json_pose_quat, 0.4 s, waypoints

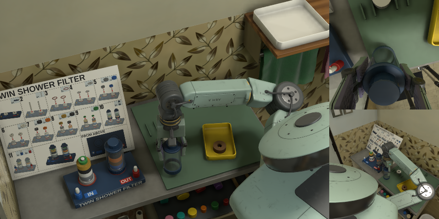R 600 19 107, -1 0 -100, -62 -79 1, 56. Base. Camera -268 741 1443, 55 -44 -71, -65 -75 -3
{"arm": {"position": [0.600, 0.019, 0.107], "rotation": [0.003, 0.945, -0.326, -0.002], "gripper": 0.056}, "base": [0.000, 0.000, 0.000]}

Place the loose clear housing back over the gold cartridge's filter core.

{"arm": {"position": [0.632, 0.132, 0.198], "rotation": [0.002, 0.972, -0.236, 0.000], "gripper": 0.047}}
